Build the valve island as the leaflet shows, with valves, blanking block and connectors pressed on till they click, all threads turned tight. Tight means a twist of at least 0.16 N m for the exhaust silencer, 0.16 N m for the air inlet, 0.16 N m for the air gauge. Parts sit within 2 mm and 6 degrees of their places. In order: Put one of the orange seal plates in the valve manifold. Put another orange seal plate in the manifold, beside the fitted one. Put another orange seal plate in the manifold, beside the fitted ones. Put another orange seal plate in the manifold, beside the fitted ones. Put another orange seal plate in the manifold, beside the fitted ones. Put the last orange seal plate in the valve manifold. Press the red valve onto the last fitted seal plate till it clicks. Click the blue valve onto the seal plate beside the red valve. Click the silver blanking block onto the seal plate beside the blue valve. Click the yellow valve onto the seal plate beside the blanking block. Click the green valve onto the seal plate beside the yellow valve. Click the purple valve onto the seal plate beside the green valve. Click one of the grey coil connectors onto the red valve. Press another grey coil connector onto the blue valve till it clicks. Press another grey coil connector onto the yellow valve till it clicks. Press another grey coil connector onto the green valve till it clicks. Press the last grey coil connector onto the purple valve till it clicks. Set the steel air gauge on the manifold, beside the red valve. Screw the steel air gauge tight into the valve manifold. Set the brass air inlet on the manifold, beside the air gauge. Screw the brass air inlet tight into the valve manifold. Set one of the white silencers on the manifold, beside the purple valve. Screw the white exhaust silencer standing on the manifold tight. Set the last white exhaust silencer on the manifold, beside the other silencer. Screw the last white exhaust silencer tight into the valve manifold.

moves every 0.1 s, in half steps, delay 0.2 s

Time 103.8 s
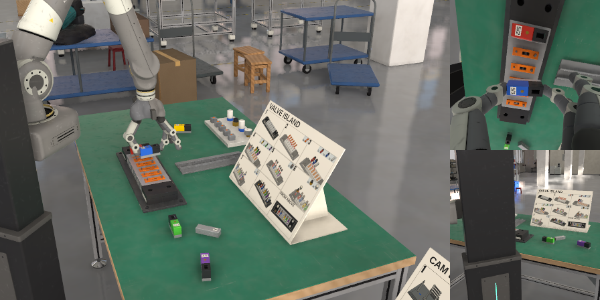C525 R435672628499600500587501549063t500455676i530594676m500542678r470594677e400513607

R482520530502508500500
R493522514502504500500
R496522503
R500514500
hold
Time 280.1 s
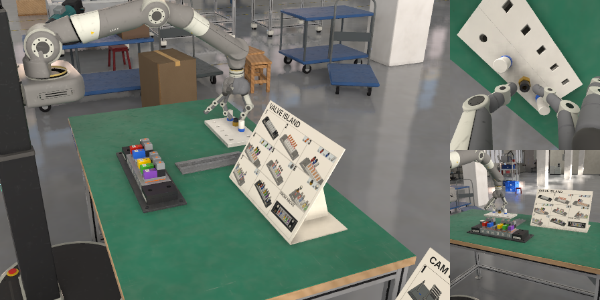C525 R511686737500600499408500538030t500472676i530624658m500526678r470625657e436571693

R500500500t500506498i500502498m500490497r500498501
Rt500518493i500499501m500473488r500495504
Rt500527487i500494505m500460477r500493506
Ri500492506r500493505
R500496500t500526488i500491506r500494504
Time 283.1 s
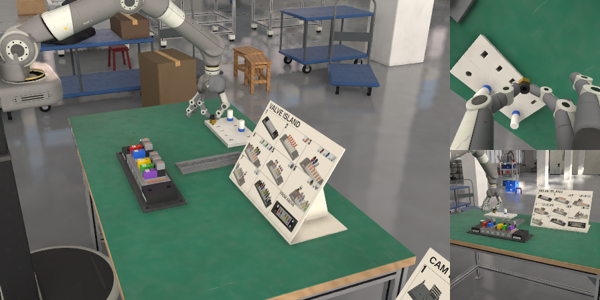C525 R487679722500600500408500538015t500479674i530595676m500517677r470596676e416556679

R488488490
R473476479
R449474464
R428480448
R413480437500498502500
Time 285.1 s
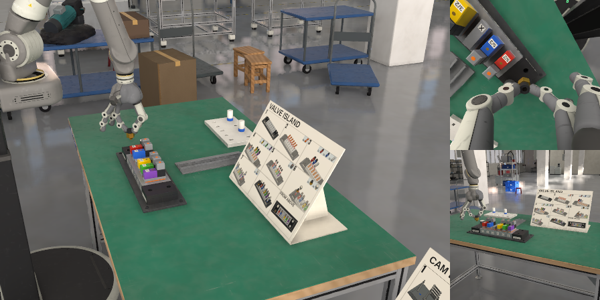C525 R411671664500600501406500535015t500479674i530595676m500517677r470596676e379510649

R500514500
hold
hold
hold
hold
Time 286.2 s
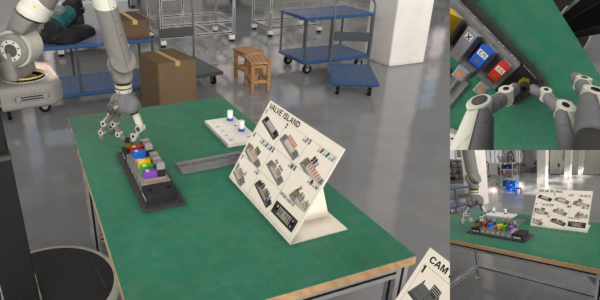C525 R410679662500600500409500542015t500479674i530595676m500517677r470596676e386514652

R500508500
R498504500
hold
hold
R500500502498546500500t500523490i500499501m500464481r500499500
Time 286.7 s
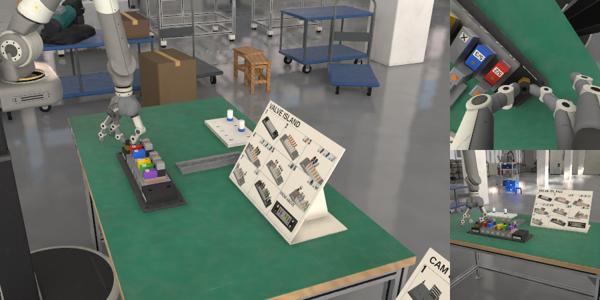C525 R410681662500600500410500543015t500479674i530595676m500517677r470596676e388516653

R500500502498592500500t500520492m500468484
R500500502500606498500t500517493m500471486r500499500
R500500502500606498500t500516494m500474488
R500500502500606500500t500515494m500476489
R500500502500606500500t500514495m500478490
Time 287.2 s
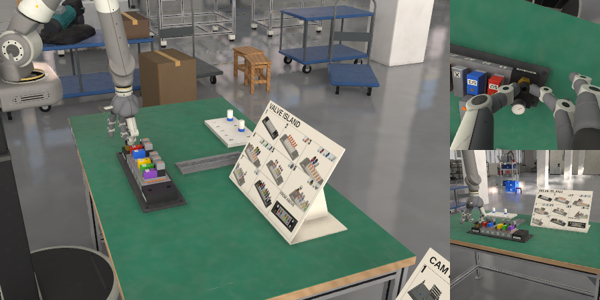C525 R410681662500600500455500589015t500478675i530595677m500517677r470594676e388516657

R502500500500606500500m500479491e500502529
R502500500500606500500t500513495m500480491
R500500502500606500500m500480492
R500500500500598500500t500510497m500485494
R500500502500560500500t500504499m500495498
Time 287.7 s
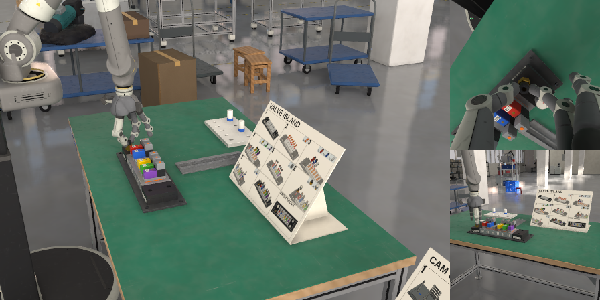C525 R411681662500600500545500589016t500478675i530594677m500517677r470594676e387516663

R500500502500510500500t500499500m500501500
R500502502500452500500t500498500m500502500
R498502502500406500500m500502500
R498500500500386500500
R500500500500384500500m500501500
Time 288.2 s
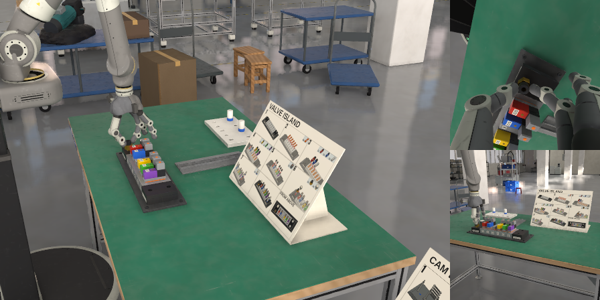C525 R411681662500600500563500577020t500475676i530594677m500519677r470594676e387516665

R500500500500386500500t500500499
R498500500500386500500
R498500498500388500500
R498500498500388500500t500498501i500530480m500502501r500530481
R500500498500388500500t500501500i500529482m500498499r500529482
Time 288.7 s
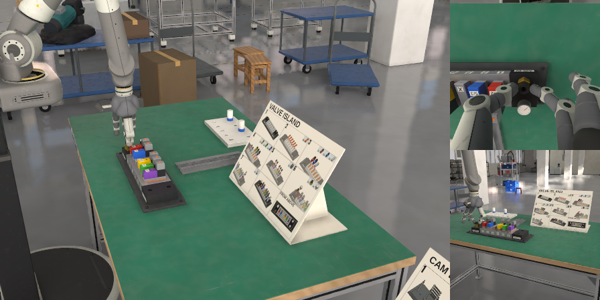C525 R410681662500600500458500591022t500475675i530594677m500520677r470594676e388516659

R500500498500396500500t500506499i500518488m500490497r500518489e500502482
R500500500500436500500t500504501i500509493m500499501r500508493
R500500500500488500500t500503501m500503501
R502500500500548500500t500506498i500501499m500489496r500501499
R500500500500594500500t500515493i500495504m500474488r500494505
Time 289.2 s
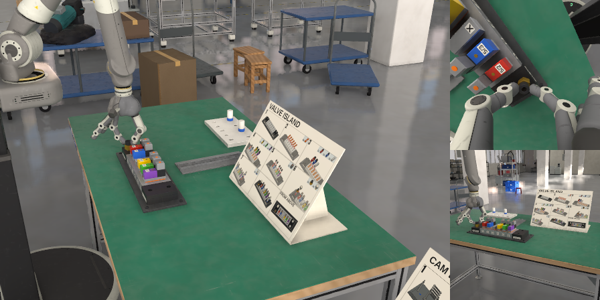C525 R410681662500600500405500530019t500476676i530623659m500519677r470622660e388516653

R500500502500612500500t500518492i500493506m500471487r500492506
R502498502500616500500t500515493i500492506m500476489r500492506
R502498500500614500500t500515494i500492506m500477490r500492506
R502498500500612500500t500514495i500492506m500479491r500492505
R502498502500612500500i500492505r500492505
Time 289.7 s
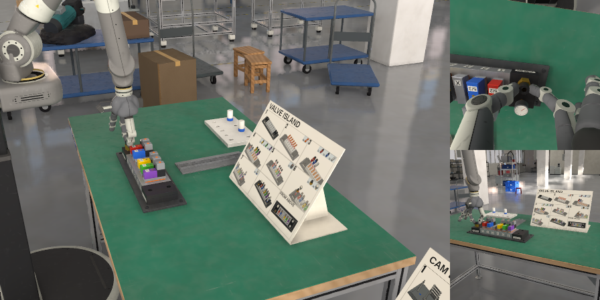C525 R410681662500600500467500594016t500478675i530616664m500517677r470615664e388516658

R502498500500612500500i500492505m500480492r500492505
R502498500500612500500t500513495i500492505m500481492r500492505
R502498500500606500500t500510497m500486495r500495503
R500498500500564500500t500503499i500501499m500495498r500501499
R500498500500510500500t500499500i500505497m500501500r500505497
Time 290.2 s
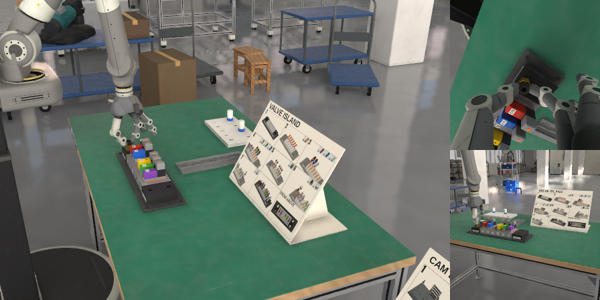C525 R411681662500600500569500573016t500477675i530604672m500517677r470603672e387516663

R500500500500452500500t500498500i500505497m500502500e500500502
R498500502500406500500t500498500m500502500
R498500502500386500500
R500500500500384500500
R500500498500386500500t500500499
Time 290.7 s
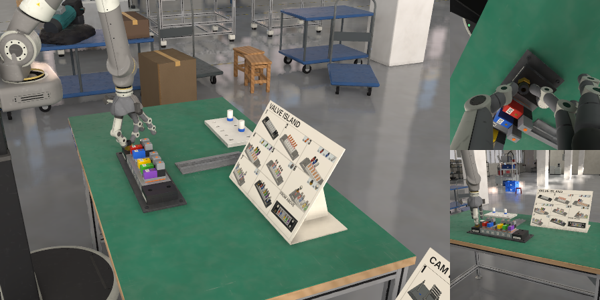C525 R411681662500600500544500590022t500474676i530608670m500519677r470607670e387516664

R498500498500388500500i500501499m500501500r500502499
R498500498500388500500t500501500i500509494m500503500r500509494
R498500498500388500500t500499501i500516487m500502501r500517487
R498500500500388500500t500501500i500512490m500497499r500513490
R500500500500396500500t500502501i500508493m500498501r500510492
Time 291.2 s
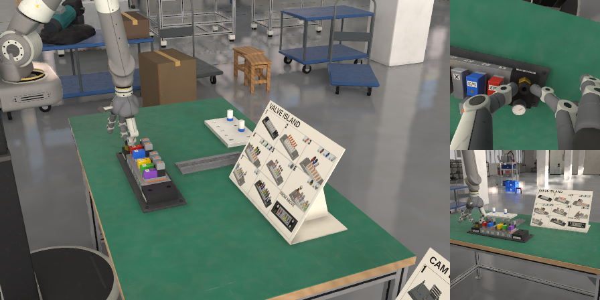C525 R410681662500600500439500579024t500474675i530614666m500521677r470612667e388516657

R500500500500436500500t500504500m500498500r500504497
R500500500500488500500t500501500
R500500500500548500500t500508498i500497503m500488496r500496503
R500500500500594500500t500513495i500493506m500479492r500493506
R500500500500614500500t500515495i500493506m500478491r500493506
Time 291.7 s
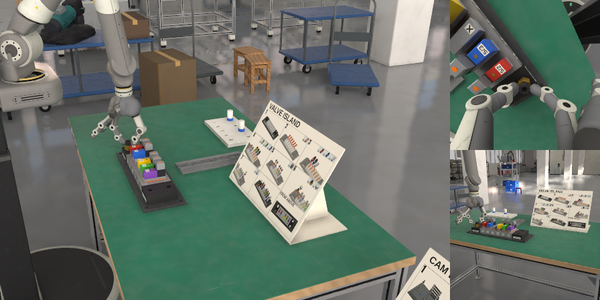C525 R410681662500600500407500536020t500476676i530624657m500520678r470625657e388516653

R502500500500616500500i500492506m500481492r500492506
R502498500498614500500t500511496i500492506m500483494r500492506
R500498502498612500500t500510497i500492506m500485495r500492506
R500500502500612500500t500508497i500492505m500487495r500492505
R500500500500614500500t500507497i500492505m500489496r500492505
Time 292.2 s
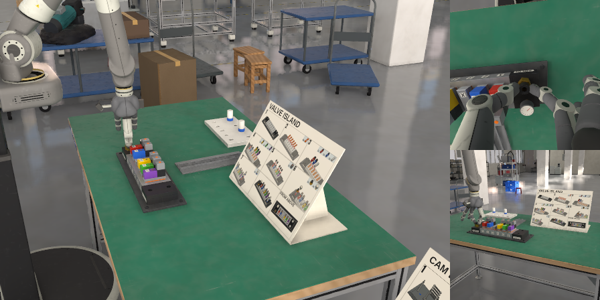C525 R411681662499600500488500599016t500478676i530613666m500517677r470613666e388516659

R500500500500614500500t500506498i500492505m500492497r500492505e496500531
R500500500500604500500t500504499i500495503m500494498r500495503
R500500500500562500500t500502500i500501499m500498500r500501499
R500500500500520500500t500499500i500505497m500501500r500505497
Rt500499500i500505497m500502500r500505497
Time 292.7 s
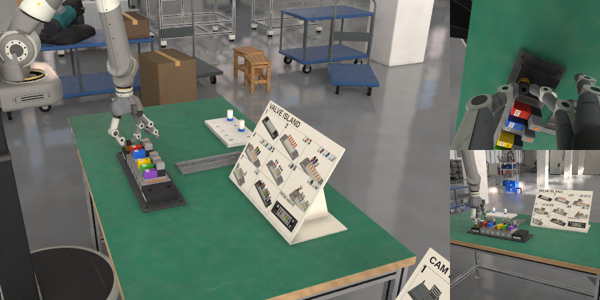C525 R411681662500600500579500562018t500476676i530603673m500517678r470602673e387516666

Rt500497500m500503500
Rm500503500
hold
R500500500500492500500i500506496m500503500r500506496
R498500500500450500500i500511492r500511492
R498500500500406500500i500513491m500502500r500513491
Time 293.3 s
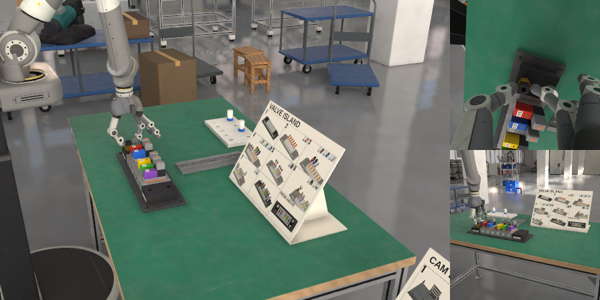C525 R411681662500600500581500559025t500473676i530608670m500521678r470607670e387516666

R498498500500388500500i500510492r500511492
R498498500500386500500i500507495m500501500r500507495
R498500500500386500500r500503497
R500500500500386500500i500502498
R500500500500386500500
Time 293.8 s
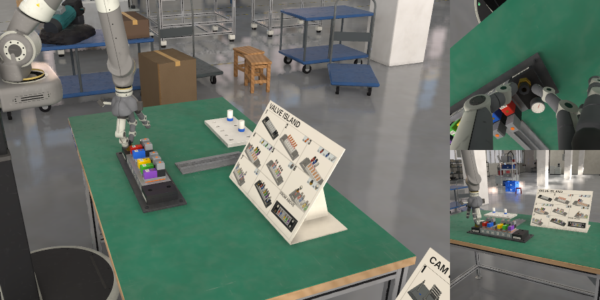C525 R410681662500600500512500599027t500473676i530622659m500524678r470623659e387516661

R500500498500388500500t500502500m500499500r500501499
R500500498500388500500t500505499i500502498m500494499r500499501
R500500500500394500500t500504500i500504496m500497500r500501500
R500500500500436500500t500506498i500503497m500492498r500499501
R500500500500490500500t500514495i500500499m500480492r500495504
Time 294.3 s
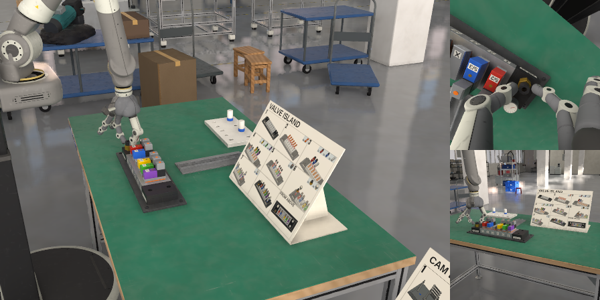C525 R410681662500600499423500563027t500474676i530621661m500524678r470624657e388516655

R500500500500548500500t500516493i500496503m500477490r500491507
R500500502500594500500t500514495i500494505m500481492r500492506
R500498502500614500500i500495504m500482493r500495504
R500498500500616500500i500496502r500498502
R500500500500614500500i500497502e498498529
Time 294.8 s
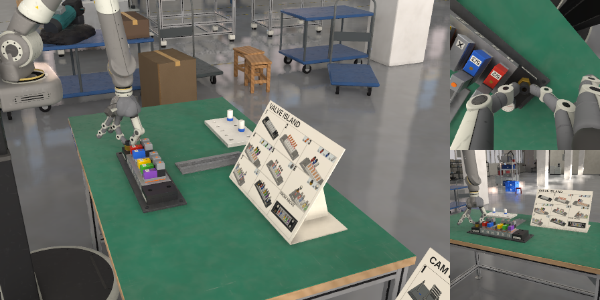C525 R410681662500600500415500552016t500478675i530614666m500518677r470614666e388516655

R500500502500614500500i500497502m500483493r500499501
R500498502500614500500t500512496i500494503r500498501
R500500500500614500500i500496503m500484494r500499501
R500500500500614500500t500512496i500497502m500485494
R500498502500604500500t500509497i500497501m500489496r500502499
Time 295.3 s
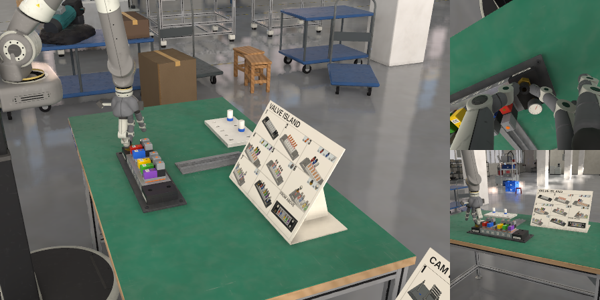C525 R411681662500600500510500600016t500478675i530609670m500518677r470610669e388516661

R500500502500564500500t500503499i500501499m500496499r500501499
R500500502500512500500t500499500i500504497m500501500
R500500502500458500500t500498500m500502500
R498500502500418500500t500497500i500506496m500503500r500498502
R500500500500402500500r500497502
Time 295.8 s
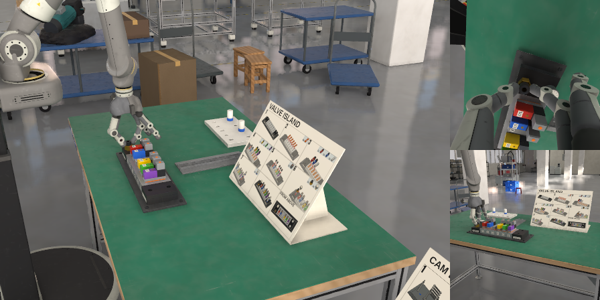C525 R411681662500600500580500560018t500477676i530601675m500519677r470606671e387516666

R500500500500400500500
R500500500500400500500i500507495m500501500r500502499
R498500498500402500500i500513491m500502500r500511493
R498500498500402500500i500514491r500512492
R498500500500402500500i500521485r500507495
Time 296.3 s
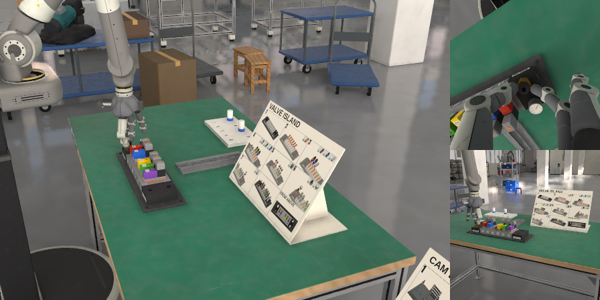C525 R411681662500600500514500599024t500474676i530601675m500521677r470604673e388516660

R500500500500404500500m500501501r500510492
R500500498500404500500i500512490r500510491
R500500498500402500500t500503499i500506495m500496499r500508493e501500484
R500500500500410500500t500503500i500505496m500497500r500505495
R500500500500446500500t500505498i500502498m500492497r500504497
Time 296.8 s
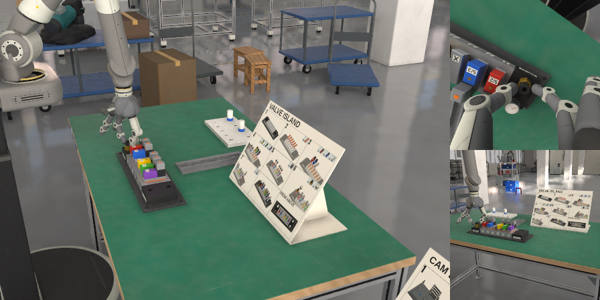C525 R410681662500600500421500561027t500474676i530620661m500524678r470620662e388516655

R500498500500490500500t500515495i500498501m500478491r500500499
R500498500500542500500t500524490i500494505m500465483r500496503
R500500502500582500500t500520492i500493506m500471486r500492506
R500498502500598500500t500520492i500494505m500472487r500492506
R500498502500600500500t500518493i500495504m500474489r500492506
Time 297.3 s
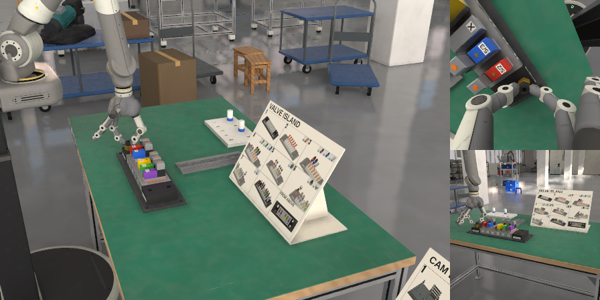C525 R410681662500600500404500527016t500478675i530619662m500517676r470621660e388516653

R500498502500598500500t500517493i500495503m500476489r500492505
R500498502500598500500t500516494i500497502m500477490r500492505
R500500502500598500500t500515495i500498501m500479491r500492505
R500500502500598500500t500514495i500495503m500480492r500492505
R500500500500598500500t500514495i500496502m500481492r500492504e498500527
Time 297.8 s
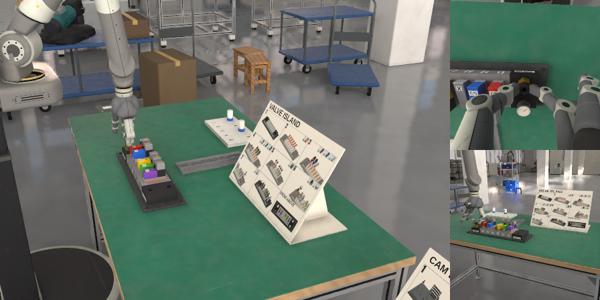C525 R410681662500600500474500597016t500478675i530609670m500517677r470608670e388516658

R500500500500596500500t500513495i500496502m500482493
R500500500498596500500i500496502m500483493r500496502
R500500500500590500500t500509497m500488495r500498501
R500500500500554500500t500503499i500501500m500495499r500501500
R500500500500518500500t500499500i500502499m500501500r500502499
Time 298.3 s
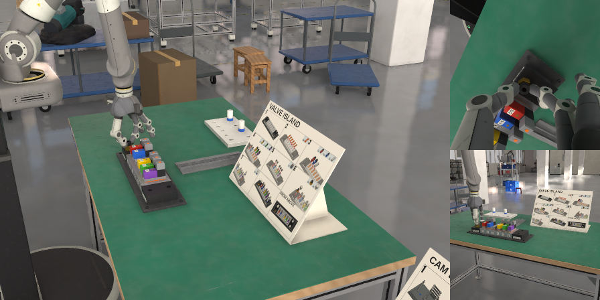C525 R411681662500600500556500583016t500478675i530604672m500517677r470598675e388516665

Rt500498500i500502499m500502500
Rt500498500m500502500
R500500500
Rt500499500
R500500500500492500500
R500500500500456500500
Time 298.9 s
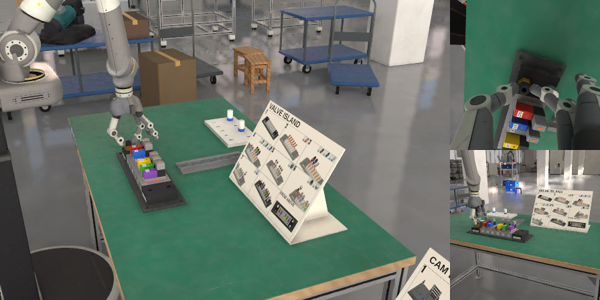C525 R411681662500600500581500559021t500475676i530604672m500520677r470599675e388516666

R500500500500418500500i500509494m500503500r500511494
R500498500500404500500i500513491r500516490
R498498500500402500500i500513491r500516490
R498500500500402500500t500499500i500511492m500502501r500513490
R498502500500402500500i500508494r500510492
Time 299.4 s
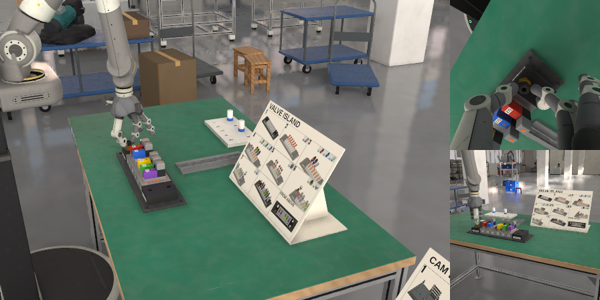C525 R411681662500600500549500587023t500474676i530608670m500521677r470604672e388516663

R500500500500402500500i500505496r500507494
R500500500500402500500i500503497r500505496
R500500498500402500500i500502498
R498500498500402500500m500499500
R498500498500404500500t500503499i500502498m500494498r500499501
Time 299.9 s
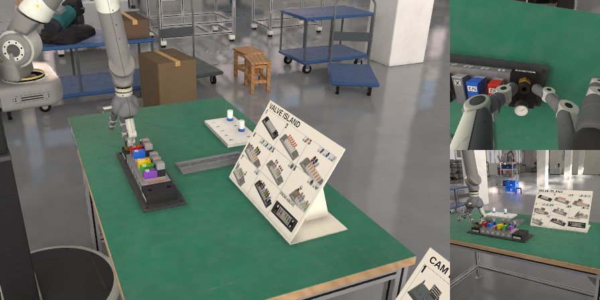C525 R410681662500600500448500585027t500474676i530623659m500524678r470623658e388516657

R500500500500410500500t500503500i500503497m500497500r500500499
R502500500500446500500t500504500m500497500
R500500500500492500500t500504501r500501499
R498500502500542500500t500507498i500502498m500488496r500499501
R500500502500582500500t500515494i500499501m500476490r500497503
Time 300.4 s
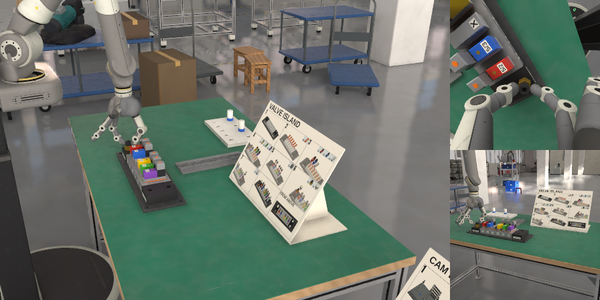C525 R410681662500600500403500522022t500476675i530621660m500520678r470623658e389516652

R500500500500598500500t500517492i500495504m500474488r500493506
R500500500500600500500t500514494i500493506m500480491r500492506
R500498500500600500500t500513496i500492506m500481493r500492506
R500498500500598500500t500512496i500493505m500483494r500492506e498498527
R500498500500598500500t500511496m500484494r500492505
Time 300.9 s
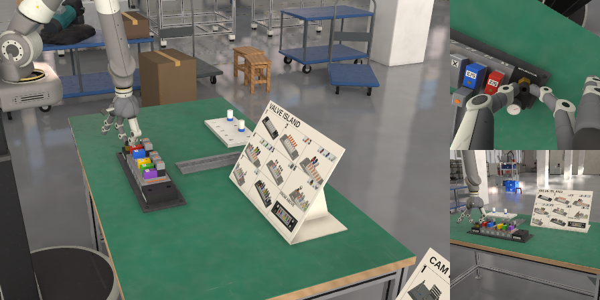C525 R410682662500600500432500573016t500478675i530617664m500517677r470620661e389516656

R500500500500598500500t500510496i500499501m500485494r500492505
R500500500500598500500t500509497m500487495r500492505
R500498500500598500500t500508497i500501499m500489496r500492504
R500500500500598500500m500490496r500492504
R500500500500590500500t500506498m500492497r500496503
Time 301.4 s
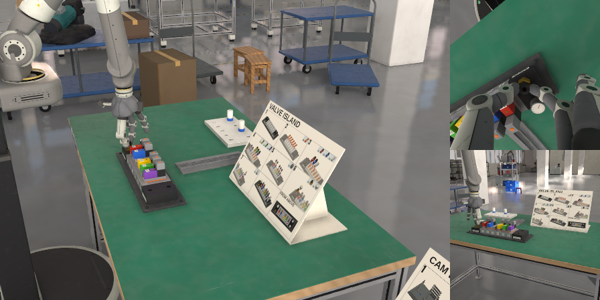C525 R411682662500600500531500595016t500478675i530608671m500517677r470607670e388516662

R500498500500554500500t500502499m500497499r500502499
R500500502500508500500t500499500m500501500r500505497
R498500502500450500500t500498500m500502500
R498500500500404500500t500497500m500503500
R500500500500386500500r500501500
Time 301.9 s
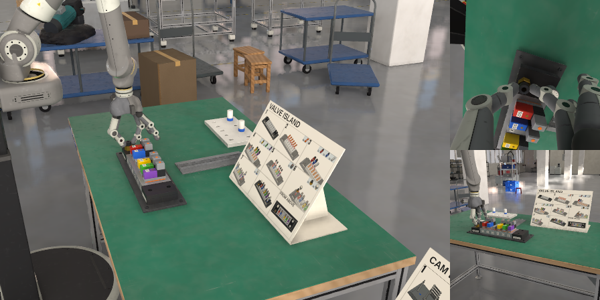C525 R411682662500600500580500560019t500476676i530608670m500518677r470602672e388516665

R500500500500386500500m500502500
R498500500500386500500i500508494m500503500r500509495
R498500500500386500500i500512491r500513492
R500498498500386500500i500513490r500514490
R500500498500386500500i500511491r500512491
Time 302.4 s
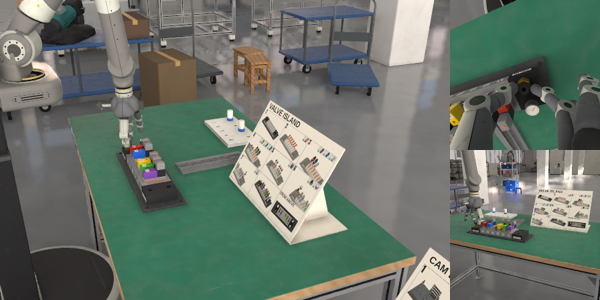C525 R410682662500600500489500599025t500473676i530609669m500522678r470607670e388516659

R500500500500386500500t500504499i500505496m500495499r500506495
R500500500500396500500t500503500i500503497m500498500r500504496e499500488
R500500498500438500500t500504500m500497500
R500500500500488500500t500503499m500495499r500501499
R500500500500548500500t500513496i500495504m500481493r500496504
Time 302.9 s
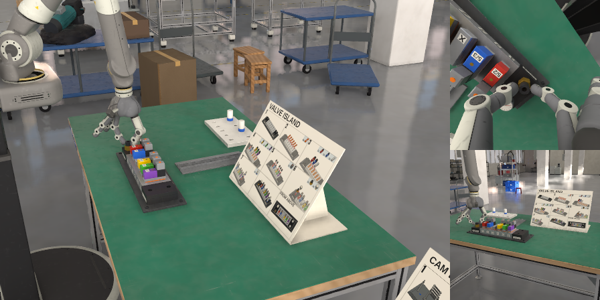C525 R410681662500600500407500536022t500475675i530624658m500521677r470623658e389516653

R500500502500594500500t500519492i500493506m500472487r500493506
R500500502500612500500i500492506m500474488r500493506
R500500502500616500500t500517493i500492506m500476489r500492506
R500498502498616500500t500516494i500492506m500478490r500492506
R502498502498614500500t500515495i500492505m500479491r500492506
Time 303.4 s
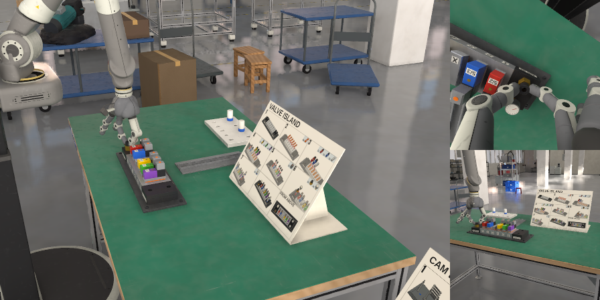C525 R410682662500600500428500569016t500478675i530619662m500517677r470619661e389516656

R502500500500614500500i500492505r500492505
R502498500500614500500t500514495i500492505m500480492r500492505
R502498500500614500500i500492505m500481492r500492504
R502500500500606500500t500510497i500495503m500486495r500495503
R500500500500564500500t500504499i500501499m500495499r500501499
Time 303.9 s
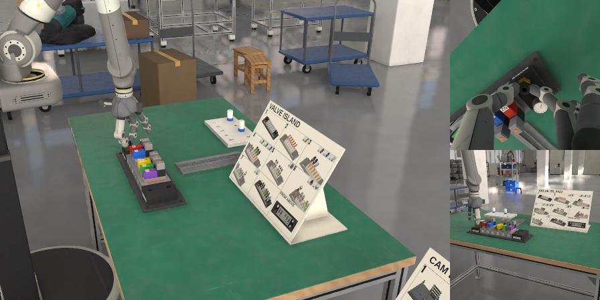C525 R410682662499600500542500591016t500478675i530606670m500517677r470607670e388516662

Rt500499500i500505497m500501500r500505497
Rt500498500m500502500
R500500500t500498499m500502499
R500500500500500500500
Rm500501500
